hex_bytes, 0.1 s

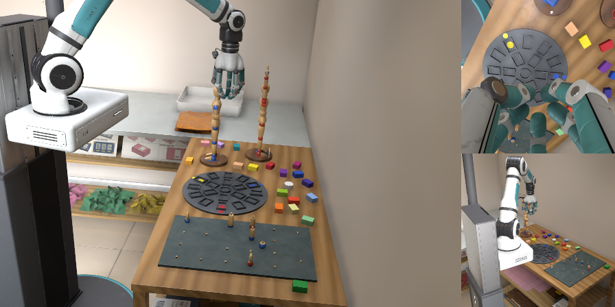R 18 457 1502, 0 100 0, 92 0 -39, 20, tips 0 -18 146, 17 -5 147, 11 14 146, -11 15 146, -17 -6 146. Base. Camera 790, 3 41 91, 100 -6 0

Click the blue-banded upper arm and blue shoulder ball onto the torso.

71887F88B800800800DEA800800800800800800800800800800800800800800800800800800
